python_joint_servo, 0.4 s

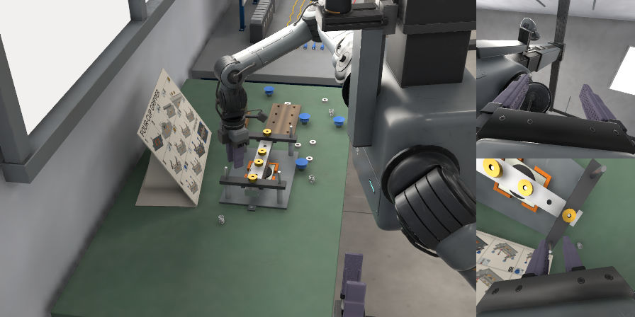R joints 33 89 -56 105 -68 -7 79, 326 -530 149, 0 0 -100, -42 91 0, 28. L joints -42 8 16 133 6 95 24, 175 293 479, -10 -30 95, 20 93 32, 94. Torso joints 568. Base. Camera 378 992 1191, -3 -83 -56, -100 7 -4
right.servo_j([0.578, 1.561, -0.986, 1.840, -1.178, -0.116, 1.387])
right.gripper.move(0.028)
left.servo_j([-0.735, 0.141, 0.276, 2.318, 0.113, 1.656, 0.423])
left.gripper.move(0.094)
torso.move(0.568)
base.move(0.000, 0.000, 0.000)

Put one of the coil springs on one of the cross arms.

right.servo_j([0.652, 1.289, -0.995, 1.810, -1.311, -0.290, 1.021])
left.servo_j([-0.737, 0.142, 0.276, 2.319, 0.113, 1.657, 0.422])
